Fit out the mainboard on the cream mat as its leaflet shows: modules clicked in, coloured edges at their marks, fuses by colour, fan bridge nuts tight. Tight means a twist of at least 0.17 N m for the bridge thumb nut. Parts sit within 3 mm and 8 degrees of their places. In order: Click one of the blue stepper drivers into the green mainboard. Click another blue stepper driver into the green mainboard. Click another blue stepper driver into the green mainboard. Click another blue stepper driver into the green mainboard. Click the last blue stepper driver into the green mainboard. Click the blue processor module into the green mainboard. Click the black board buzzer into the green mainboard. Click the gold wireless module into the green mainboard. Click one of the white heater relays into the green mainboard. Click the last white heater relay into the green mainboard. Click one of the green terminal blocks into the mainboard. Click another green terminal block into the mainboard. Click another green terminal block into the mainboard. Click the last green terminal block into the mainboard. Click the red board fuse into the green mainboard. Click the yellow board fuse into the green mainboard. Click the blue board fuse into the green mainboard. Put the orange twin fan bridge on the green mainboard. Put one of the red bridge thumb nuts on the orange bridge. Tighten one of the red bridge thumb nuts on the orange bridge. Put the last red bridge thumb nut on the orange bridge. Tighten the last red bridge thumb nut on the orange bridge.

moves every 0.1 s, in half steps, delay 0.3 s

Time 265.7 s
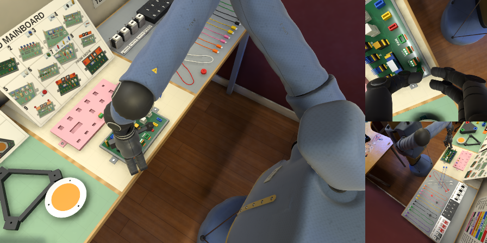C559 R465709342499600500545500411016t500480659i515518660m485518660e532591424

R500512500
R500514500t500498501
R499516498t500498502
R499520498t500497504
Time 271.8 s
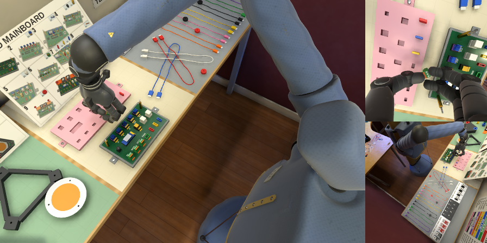C559 R441706381503600500596497471001t500486659i515513661m485505658e537585422

R550494478499404498500
R550496478499404498500
R550498478501404497500e534466483
R552498477500402500500e536464482
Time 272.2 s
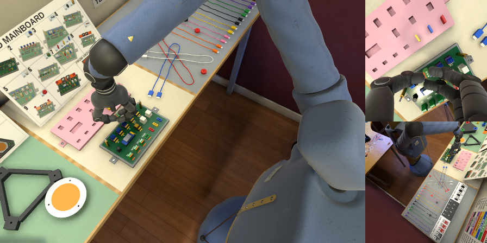C559 R452704376502600503591497541001t500486659i515513661m485505658e545576418

R551502475499402498500i500492496e535470488
R550504478499404498500e532476492
R548508479499406498500e531480493
R547508480499412498500
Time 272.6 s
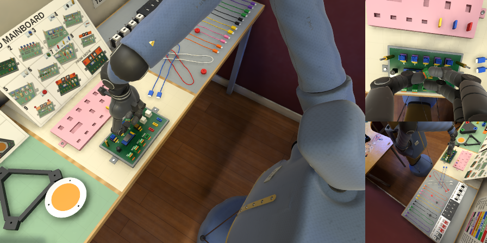C559 R462704372500600504542497591001t500486659i515513661m485505658e553568415

R540512482499426498500
R529514486499442498500
R516518492500466500500
R508518495500486500500
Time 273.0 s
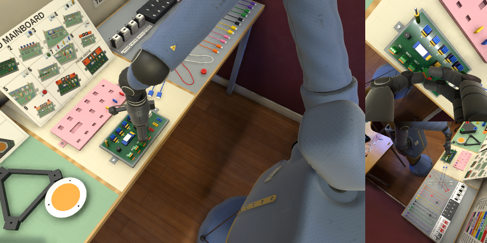C559 R472706368498600503474497597001t500486659i515513661m485505658e560562412

R502510496
hold
hold
R502500499
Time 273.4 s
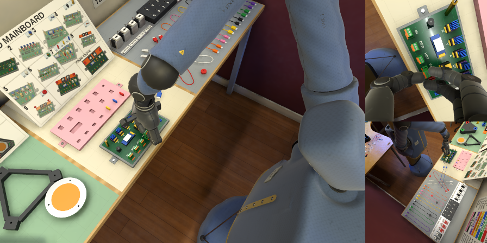C559 R477710366498600502448497585001t500486659i515513661m485505658e560562413

R502502499502502499500
R502504499e491500494
R501502497e492500495
R501502497e496502500
R501502497
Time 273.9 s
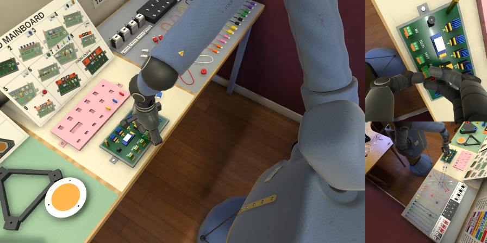C559 R477711366498600502448497586001t500486659i515513661m485505658e560563413

hold
hold
R502502499
hold
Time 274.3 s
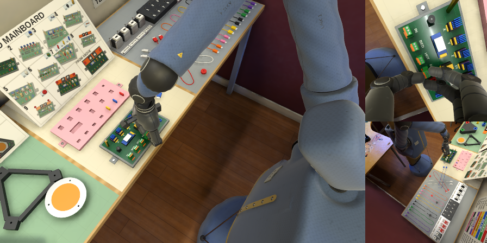C559 R477712366498600502449497586001t500486659i515513661m485505658e559563412

R502502499
R502504499
hold
hold
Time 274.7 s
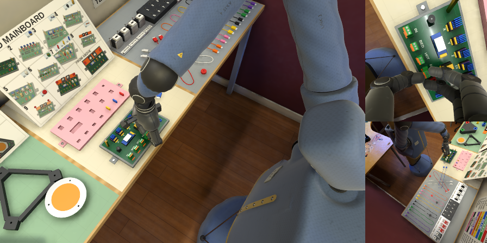C559 R477712366498600502449497586001t500486659i515513661m485505658e559563412

hold
Rt500510495i500488494m500496498
R502504499t500515491i500484491m500492495
R502506499t500516490i500483490
R500510500t500516490i500482490m500495497
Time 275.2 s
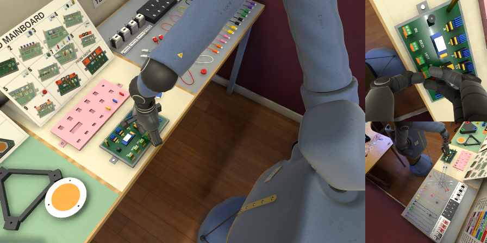C559 R477712366498600502449497586001t500486659i515514661m485505658e559563412

R500512500i500481490
R502514499
hold
Rt500516490i500482491
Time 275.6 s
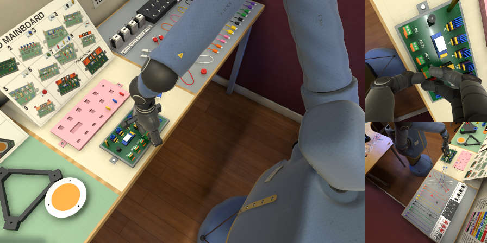C559 R477712366498600502449497586000t500487658i515514661m485500655e559563412

hold
hold
R502504499
R501496497t500512493i500486494m500498499
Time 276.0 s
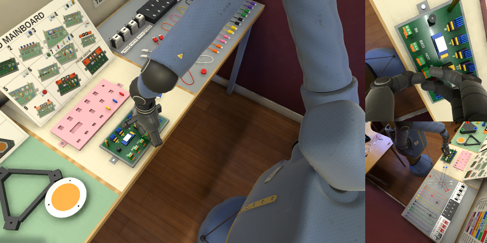C559 R477713366498600502449497586000t500487658i515514661m485500655e558563413

R501496497500500500500t500504498i500495498m500499500
Rt500499500i500501500m500501500
Rt500497500i500502500m500502500
Rt500496500i500504500m500504500
Rt500495500i500505500m500505500
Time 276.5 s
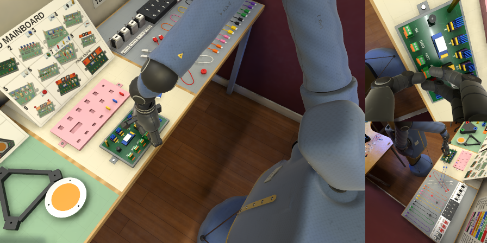C559 R477712366498600502448497586000t500487659i515514661m485500656e559563413

Rt500496499i500505499m500513502
Rt500497500i500501499m500513503
Rm500510503
Rm500506502
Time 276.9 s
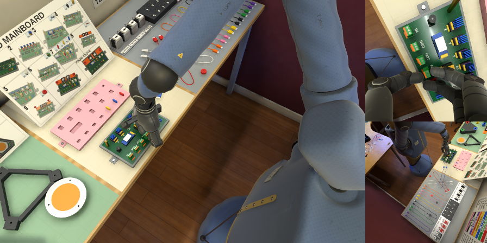C559 R477712366498600502449497586007t500482659i515519661m485505656e559563413

R499496498m500503502
R499490498
R501484497
R501480497
